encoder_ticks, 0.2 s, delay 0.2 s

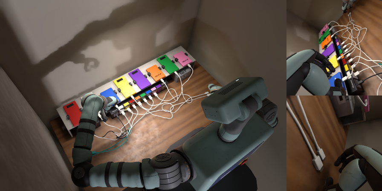R joints -10 38 -12 118 19 -95 62, 332 -422 827, -14 -45 -88, 96 -30 0, 17, tips 14 18 91, 14 60 92, 5 36 62. L joints 48 67 -38 103 120 -77 -17, 473 228 1043, 9 2 -100, -26 97 0, 9, tips 15 -24 90, 14 -55 92, 5 -36 62. Torso joints 316. Base. Camera -86 446 2074, 44 -32 -84, -56 -83 2
1936,2480,1914,3387,2262,965,2750,17,14,18,91,14,60,92,5,36,62,2599,2811,1619,3219,3410,1168,1850,9,15,-24,90,14,-55,92,5,-36,62,316,0,0,2048

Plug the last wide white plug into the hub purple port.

1938,2483,1886,3332,2220,1027,2763,18,13,18,91,13,61,92,5,36,62,2599,2810,1619,3219,3409,1168,1849,9,15,-23,91,14,-55,92,5,-36,63,317,0,0,2048
